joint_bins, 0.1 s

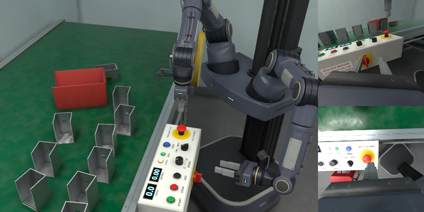R joints -36 55 0 76 -18 62 88, 476 88 880, 0 0 -100, -66 -75 0, 0. L joints 49 62 -5 83 64 83 6, 464 338 763, 50 -85 -14, -85 -46 -25, 46. Torso joints 464. Camera 1140 992 1659, -43 -70 -57, -85 52 1

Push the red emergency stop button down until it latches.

127 132 128 125 129 126 131 0 132 137 131 125 135 128 131 100 128
